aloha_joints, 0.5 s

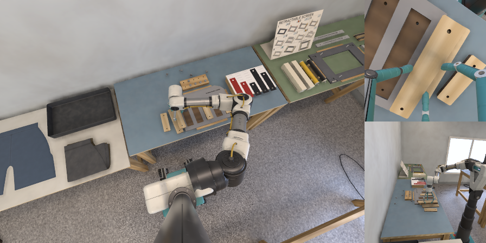R joints 64 41 -86 113 66 -85 -19, 500 -127 54, 0 1 -100, -3 100 1, 69, tips 0 -36 200, 37 22 199, -37 22 200. Torso joints 497. Base. Camera 30 -24 1136, 34 -11 -93, -30 -95 0
[1.109, 0.722, -1.507, 1.977, 1.157, -1.484, -0.338, 0.39, 0.000, -0.036, 0.200, 0.037, 0.022, 0.199, -0.037, 0.022, 0.200, 0.497, 0.000, 0.000, 0.000]

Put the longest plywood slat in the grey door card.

[1.095, 0.821, -1.516, 1.924, 1.161, -1.412, -0.470, 0.31, 0.000, -0.023, 0.198, 0.033, 0.012, 0.198, -0.033, 0.012, 0.199, 0.498, 0.000, 0.000, 0.000]
